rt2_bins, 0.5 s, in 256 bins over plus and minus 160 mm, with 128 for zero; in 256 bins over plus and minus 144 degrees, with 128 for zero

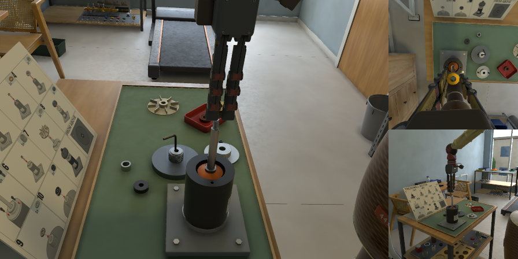R 598 -95 295, 1 -1 -100, -17 -99 0, 32. Base. Camera 790 340 568, -27 -77 -57, -95 29 6

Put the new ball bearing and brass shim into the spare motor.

0 128 127 99 128 128 128 255 128 128 128
